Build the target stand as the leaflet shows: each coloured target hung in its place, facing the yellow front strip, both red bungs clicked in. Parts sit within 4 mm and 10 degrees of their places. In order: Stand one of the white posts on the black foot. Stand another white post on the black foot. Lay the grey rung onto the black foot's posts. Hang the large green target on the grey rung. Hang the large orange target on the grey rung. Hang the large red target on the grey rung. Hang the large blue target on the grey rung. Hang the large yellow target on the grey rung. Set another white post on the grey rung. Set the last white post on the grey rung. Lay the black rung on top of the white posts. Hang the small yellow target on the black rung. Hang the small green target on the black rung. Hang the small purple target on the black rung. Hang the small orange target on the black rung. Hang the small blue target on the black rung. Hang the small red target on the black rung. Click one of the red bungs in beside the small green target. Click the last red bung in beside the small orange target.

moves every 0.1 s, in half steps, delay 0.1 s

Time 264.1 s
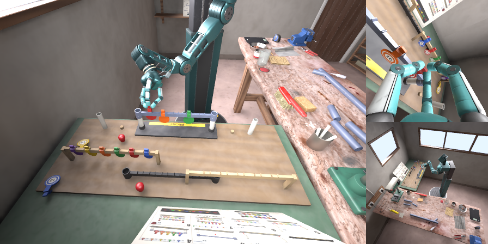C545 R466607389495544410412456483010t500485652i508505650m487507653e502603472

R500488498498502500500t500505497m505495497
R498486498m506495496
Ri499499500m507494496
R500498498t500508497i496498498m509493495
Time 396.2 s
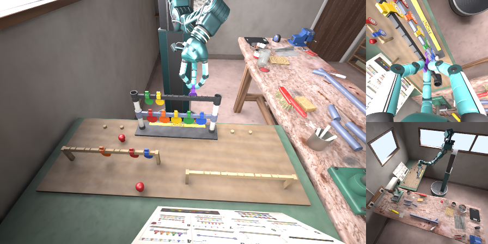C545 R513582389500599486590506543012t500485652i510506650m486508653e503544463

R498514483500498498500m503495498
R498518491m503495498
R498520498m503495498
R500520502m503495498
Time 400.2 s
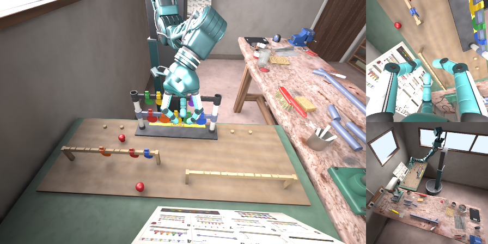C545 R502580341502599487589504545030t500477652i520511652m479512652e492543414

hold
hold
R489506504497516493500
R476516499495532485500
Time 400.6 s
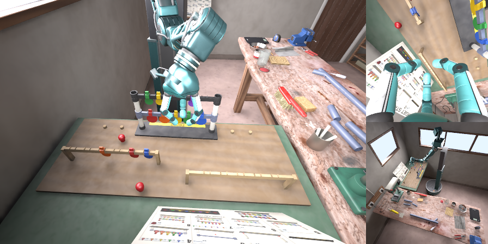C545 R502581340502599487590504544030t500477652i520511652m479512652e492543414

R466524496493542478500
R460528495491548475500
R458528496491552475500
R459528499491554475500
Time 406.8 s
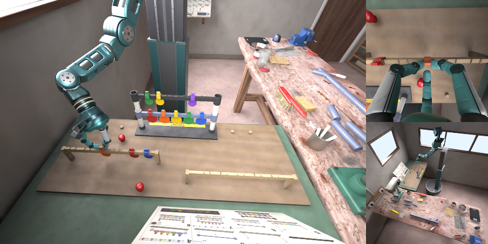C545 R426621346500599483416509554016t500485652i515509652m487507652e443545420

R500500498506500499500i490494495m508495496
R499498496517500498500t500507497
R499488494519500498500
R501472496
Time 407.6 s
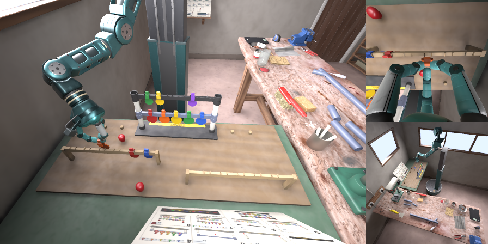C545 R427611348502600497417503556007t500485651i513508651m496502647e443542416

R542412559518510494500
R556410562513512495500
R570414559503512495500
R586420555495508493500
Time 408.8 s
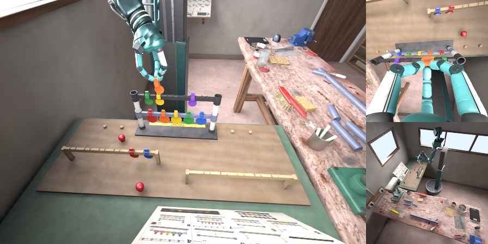C545 R482569383510599491421513560007t500485651i513508651m496502647e467560444

R617516543505492507500
R619530534502492509500
R612538522498494508500i492494496m499500500
R595536507494496507500i492494496
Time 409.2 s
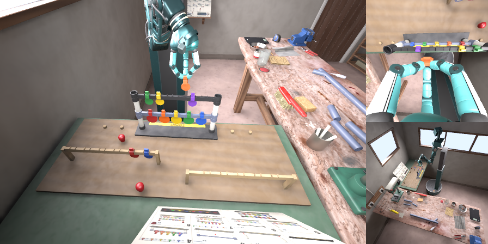C545 R508574392503600494418506556007t500485651i513508651m496502647e474562450

R575532497493496505500i492494495
R553524492494498501500i492493495
R533518491496500501500i492493495
R520512492496500501500i492494496
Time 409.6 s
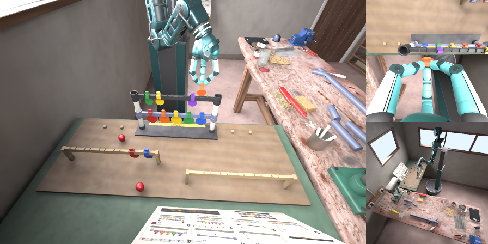C545 R523580391500599490416505555007t500485651i513508651m495503647e479562452

R511506496i492494496
R506502499i492493496
R502502498i492493495
Ri492493495
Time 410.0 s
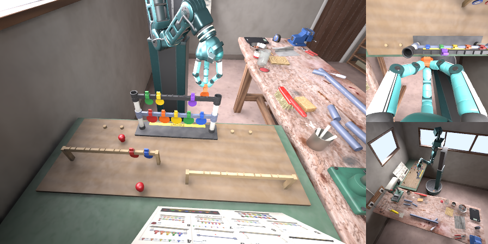C545 R525581390499599488416506554007t500485651i513508651m495503647e479562452

R500500500i492493495
Ri492493495
Ri492493495
R498504498i492493495
R498512491i492493495
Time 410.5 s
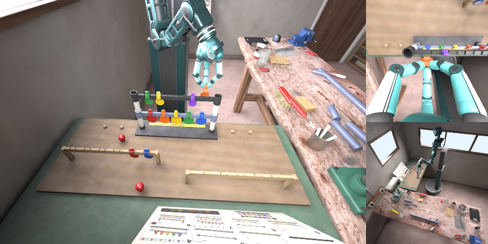C545 R525581390499599488416506554007t500485651i513507651m495503647e479562452

R497516485502502500500i492493495
R498516483i493493495
R499516485i493493495
R499518494i493493496
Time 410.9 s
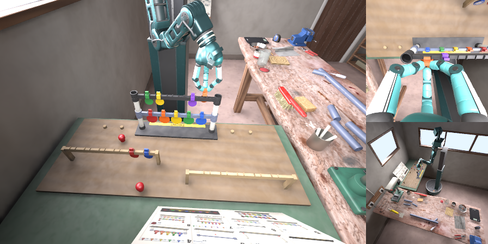C545 R525585387499599489417505555007t500485651i513507651m495503647e479562451

R500518500i493493496
R500518502i493493496
R500512502i492492495
Ri492492495
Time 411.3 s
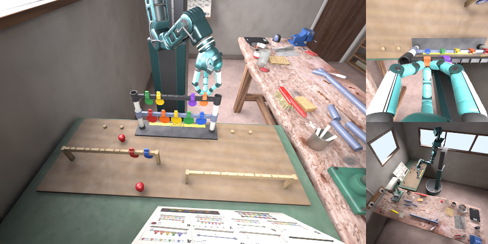C545 R524588387499599489417505555007t500485651i513508651m495503647e479562452

Ri493492495
Ri493492495
Ri493492496
Rt500503499i496496498
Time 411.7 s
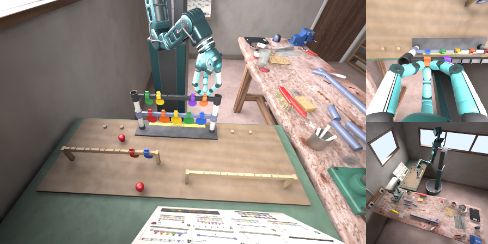C545 R525589387499599489417505555007t500485651i513507651m495503647e478562453

R500502500t500501500i500500501
Rt500499500i501500500m499501500
Rt500498499i501501499m498501500
R500490500t500498499i502501499m497502500
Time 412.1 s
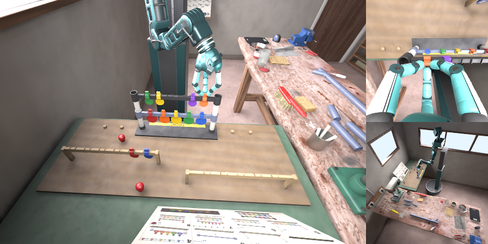C545 R525589387499599489417505555010t500484652i514508652m495503647e478562453

R500472500t500497500i502501500
R495452495500498500500t500495501i505503501m491505503
R483434486500496502500t500495501m490506504
R464430469500494502500m490506505
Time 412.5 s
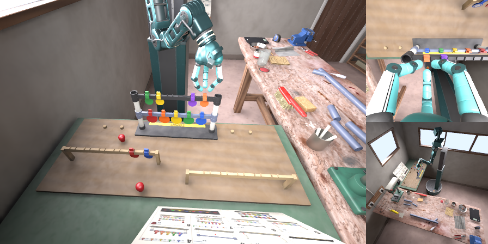C545 R524581386499599489416505554019t500479652i518510652m489506648e480561450

R439436451500492502500m493504503
R418458436499490504500t500499500
R408488428497492503500
R404518427495494503500
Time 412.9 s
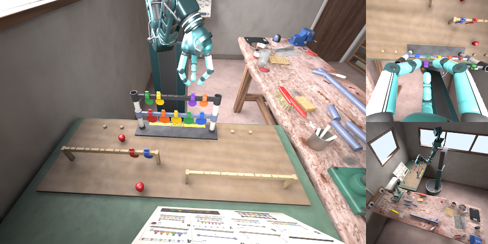C545 R510570375498599487413504549029t500477652i520511652m481511652e480558438

R407542431496498501500m499501500
R414558437496500499500
R419572442496504499500
R424584446496506499500
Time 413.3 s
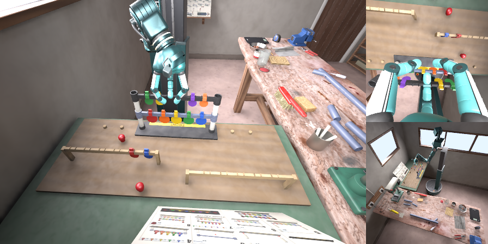C545 R490580360498599485412506547030t500477652i520512652m480512652e473557434

R429592451497506497500
R438588459497506497500
R450578468498506500500
R465562475498506500500
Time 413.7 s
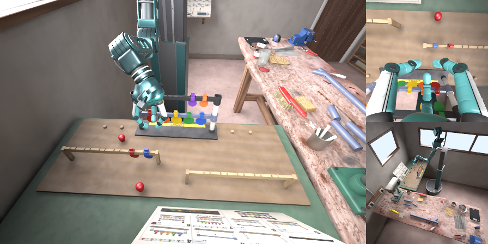C545 R475599350500599484415508551030t500477652i520512652m480512652e467557433

R475546482
R482530488498502502500
R489518493498502502500
R495510497
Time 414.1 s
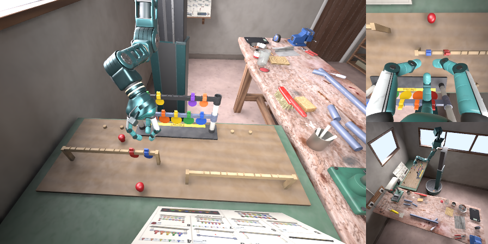C545 R470608346499599483416509554030t500477652i520512652m480512652e465556431

R498506500
R498504500
hold
hold
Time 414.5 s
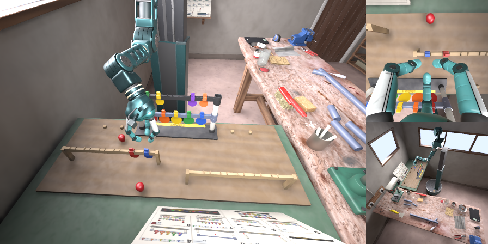C545 R469609346499598483416509554030t500477652i520512652m480512652e465556431

hold
R498522498
R499546496
R499550494500500498500
R500540492
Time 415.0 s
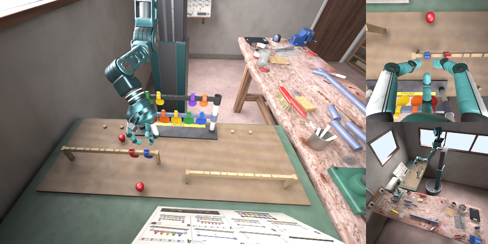C545 R469614346499599483416509554030t500477652i520512652m480512652e465556430

R497530493498500500500
R498522498
R500510500
hold
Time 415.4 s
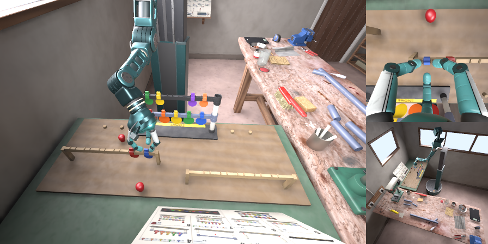C545 R469621344500598482416509554030t500477652i520512652m480512652e464555428

hold
Rt500505500i496498500m504498500
Rt500510500i492495500m509495500
Rt500503499i496498499m504498499
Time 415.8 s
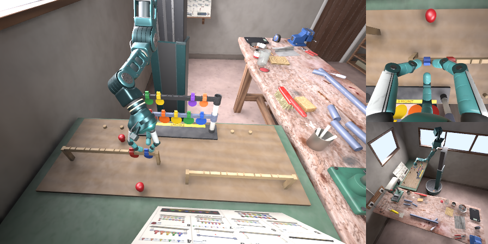C545 R469621344500598482416510554026t500479652i518511652m481511652e464555428

Rt500501500i499500500m501500500
Rt500503500m503498500
Rt500503499i496498499m503498499
Rt500506498i492495497m508496497
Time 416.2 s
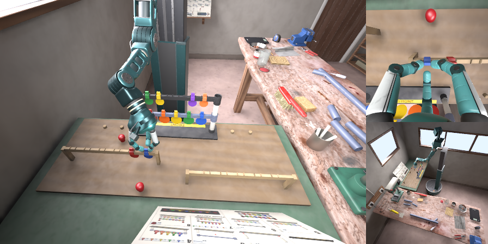C545 R469621344500598482416510554018t500484652i516509652m486508652e464555428

Rt500507496i488493494m510494494
R500500498506500499500m508496496
R501498494518500500500t500506498i491495496m503498499
R501488494519500498500t500503499i495497498m497502502
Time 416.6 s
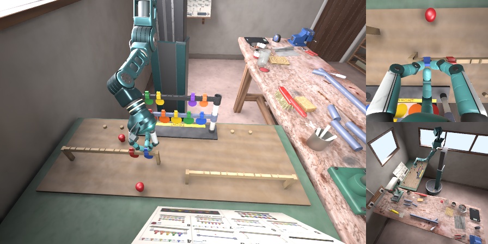C545 R469621344500599486416508554007t500486651i513508651m495503647e464554427

R501472496511500498500t500502500i497498499m495503503
R501456506507502497500
R502440517511504496500t500503499
R505426532520508492500
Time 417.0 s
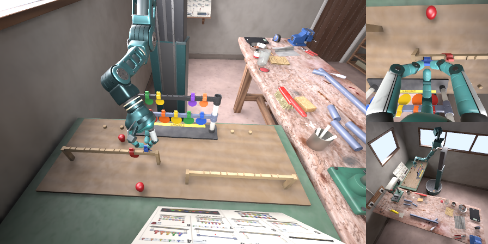C545 R469614345501600495417504555012t500485652i514508652m491505650e464552423

R508410547530514486500t500504498i495497498m501500500
R510400562533520481500t500505498i494496497m502499499
R515398569534522479500t500506497i493495496m503498498
R521400577528522478500t500506497i492494496m504498498
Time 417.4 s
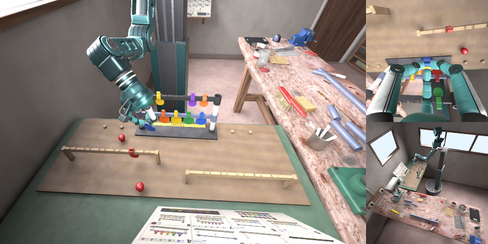C545 R471594356513598514424501565011t500485652i514508652m491505650e462552423

R531402581516520473500t500507497i491494495m504498498
R541416591503512478500t500507497i490494495m503498498
R548436601488502491500i491494495
R551462598478492505500i491494495
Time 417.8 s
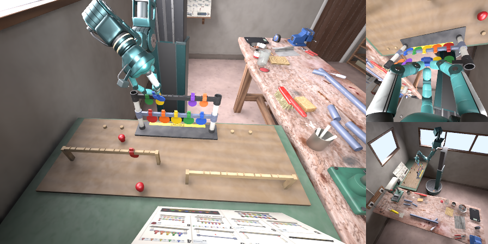C545 R479575375529594518433507574007t500486652i513508652m495503647e462555430

R548492585473484518500
R539516562471480526500
R530530538473480529500t500506497i493494496m498501501
R520534519478482526500t500505498i494495497
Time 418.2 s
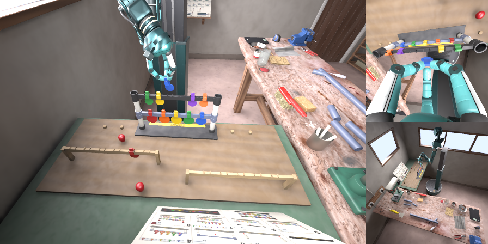C545 R488574391514599500423511563007t500486652i513508652m496502647e469562450

R513530507485486519500t500502499i497497498m494503503
R508522502489492512500i497497498
R506514501492496506500i497497498
R504510501497496503500i497496498
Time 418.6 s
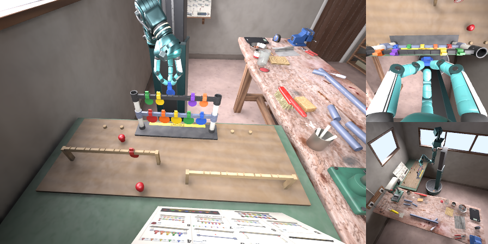C545 R490580392501599489417507555011t500485652i514508652m491505649e470563460

R502506500498498502500i497496498
Ri497496498
R500500500i497496498
Ri497496498
